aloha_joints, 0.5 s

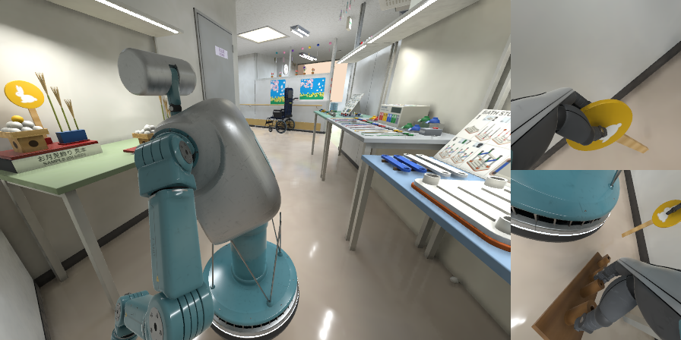R joints 20 27 -48 89 19 -52 -53, 342 -178 263, 14 -42 -90, -4 90 -43, 78, tips 15 3 125, 22 97 127, 5 95 126. L joints 10 40 -35 97 -7 -61 102, 379 334 298, -11 -16 -98, -62 -76 19, 4, tips 16 -37 124, 22 -55 126, 4 -56 126. Torso joints 17. Base. Camera 8 649 1036, -6 -93 -37, -100 7 -1
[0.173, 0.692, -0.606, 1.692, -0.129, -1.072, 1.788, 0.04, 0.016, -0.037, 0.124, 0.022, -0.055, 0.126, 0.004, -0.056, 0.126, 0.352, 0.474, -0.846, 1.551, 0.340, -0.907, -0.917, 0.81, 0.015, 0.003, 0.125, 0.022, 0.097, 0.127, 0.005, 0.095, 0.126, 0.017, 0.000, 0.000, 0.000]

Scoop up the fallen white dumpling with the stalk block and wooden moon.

[0.121, 0.619, -0.501, 1.674, -0.152, -1.054, 1.689, 0.00, 0.019, -0.059, 0.116, 0.020, -0.041, 0.120, 0.004, -0.049, 0.123, 0.362, 0.478, -0.864, 1.535, 0.366, -0.901, -0.917, 0.66, 0.016, 0.020, 0.125, 0.020, 0.093, 0.128, 0.006, 0.086, 0.125, 0.031, 0.000, 0.000, 0.000]
